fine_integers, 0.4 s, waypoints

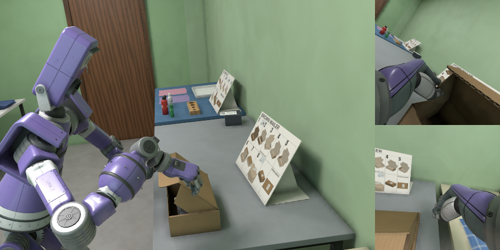R 535 -196 224, 20 31 -93, 94 -33 9, 0, tips 15 43 124, 21 53 125, 5 50 125, -13 51 121. L 482 146 135, 96 -20 -20, -25 -93 -27, 0, tips 17 -35 124, 23 -51 126, 5 -46 122, -12 -56 120. Base. Camera 486 -1176 779, 5 94 -33, 99 -8 -9
53489,-19565,22446,-23947,-17301,-5238,0,1497,4260,12394,2133,5306,12517,455,4981,12509,-1292,5092,12125,48212,14621,13547,-23318,5721,-19548,0,1652,-3500,12436,2306,-5061,12572,452,-4645,12235,-1223,-5625,12032,0,0,0

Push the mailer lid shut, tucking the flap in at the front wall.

54377,-16244,23853,-22908,-18786,-1994,0,1501,4479,12333,2116,5040,12409,486,4904,12469,-1293,5086,12126,48183,14616,13469,-23236,5770,-19511,0,1341,-5199,11838,1906,-3561,11872,454,-4616,12218,-1199,-5636,12058,2,-9,2
